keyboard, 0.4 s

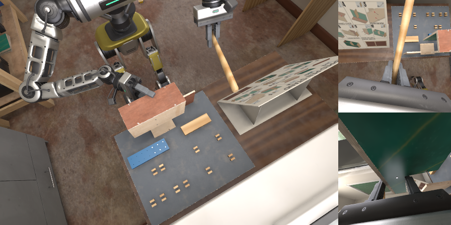R -96 575 270, 87 0 -50, -3 100 -4, 47. L 122 491 436, 12 92 -38, -97 3 -23, 12. Base. Camera 806, -6 94 34, 100 6 0

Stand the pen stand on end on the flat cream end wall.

R> a15 f11 s10 k11 j22 x40 L> x12
